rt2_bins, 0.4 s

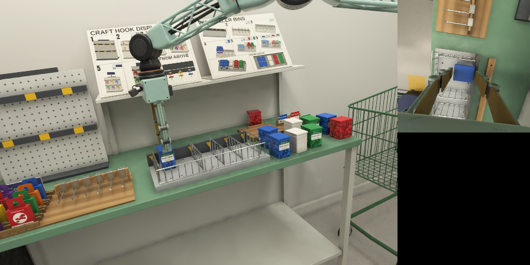R 670 877 123, 0 0 -100, 100 0 0, 75. Base. Camera -180 981 425, 91 -26 -32, -31 -94 -12

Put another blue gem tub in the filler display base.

0 127 106 154 128 128 130 142 128 128 128
